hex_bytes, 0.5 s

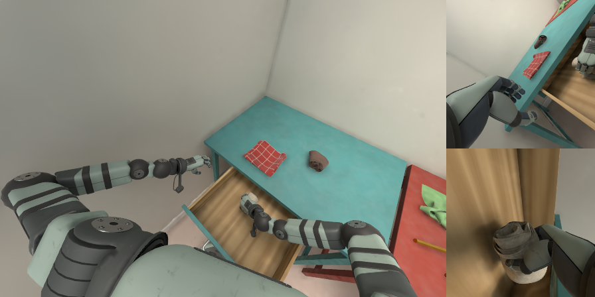R 136 799 260, 34 84 43, -78 -1 63, 26, tips 13 17 104, 18 56 106, 4 56 105, -11 52 103. L -88 598 344, 28 94 19, -78 34 -53, 40, tips 13 -13 104, 18 -66 105, 3 -66 106, -11 -66 103. Base. Head 18 52. Camera 1496, 0 79 61, 100 0 0

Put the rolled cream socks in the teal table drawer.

8215C890C8087F97FAB4E800800800800800800800800800800800800800800800800800800804800800800800800800800800800800800800800800800800800
